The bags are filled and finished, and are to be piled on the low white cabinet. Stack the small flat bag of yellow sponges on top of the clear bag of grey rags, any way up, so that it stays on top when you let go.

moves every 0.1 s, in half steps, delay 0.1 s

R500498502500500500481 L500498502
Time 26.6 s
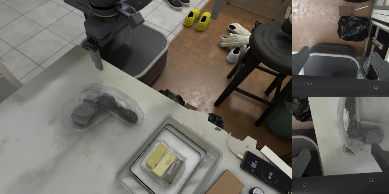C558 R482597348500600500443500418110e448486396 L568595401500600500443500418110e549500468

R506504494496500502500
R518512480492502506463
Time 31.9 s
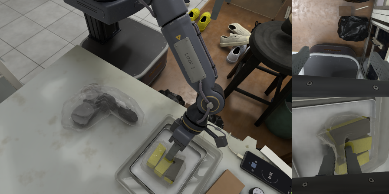C558 R525650291464584459445445437018e508552364 L568595401500600500442500418110e549500468

hold
hold
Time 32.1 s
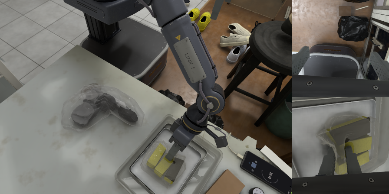C558 R525650291464584459445445437018e508552364 L568595401500600500442500418110e549500468

R498482502
R498464502
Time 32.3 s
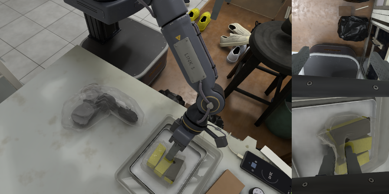C558 R525650292464584459445445437018e508552364 L569595401500600500442500418110e549500468

R500446502
R500434502
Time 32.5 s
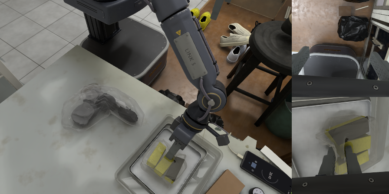C558 R525645292464584459445446437018e507549364 L568595401500600500442500418110e549500468

R492428506
R486428514
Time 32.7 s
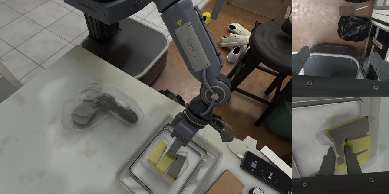C558 R524636292464584459445446437018e505540365 L569595401500600500442500418110e549500468

R480442520
R475460521
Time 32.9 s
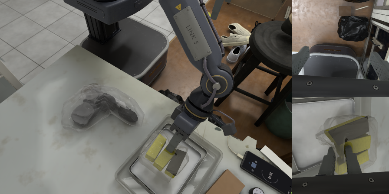C558 R522630294464584459445446437018e504533367 L568595401500600500442500418110e549500468

R482478516e486474502
hold
